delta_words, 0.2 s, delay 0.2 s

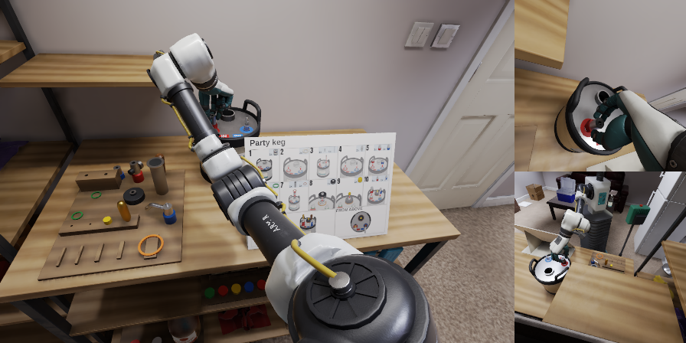R -105 372 660, -3 100 -2, 36 3 93, 20, tips 15 29 124, 24 64 125, 7 65 125, -10 43 56, -22 41 51. Base. Head -56 38. Camera 609, 5 65 75, 100 -7 0

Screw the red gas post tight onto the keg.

R up 1 tipaway 2 ccw 53 tipleft 1 open 3t500498500i500501500m500501500r500499504l500499503 B500500500
